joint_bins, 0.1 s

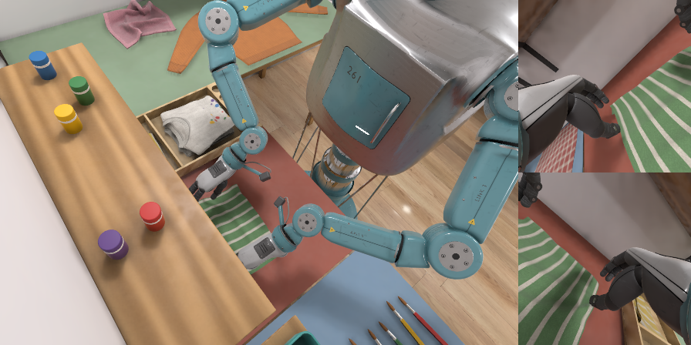R joints 78 20 -122 94 10 -70 119, 525 -97 64, 27 -2 -96, 96 -9 27, 44, tips 15 17 124, 21 76 125, 4 76 125. L joints 49 30 -77 90 -2 -55 77, 552 115 63, 27 -3 -96, -96 9 -27, 47, tips 15 -16 125, 21 -78 125, 4 -78 125. Torso joints 352. Base. Camera 715 248 866, -39 -35 -85, -79 61 11

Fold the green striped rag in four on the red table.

129 129 129 127 137 134 122 117 128 128 128 128 128 128 128 128 128 130 128 128 129 139 125 123 127 128 128 128 128 128 128 128 128 128 128 128 128 128
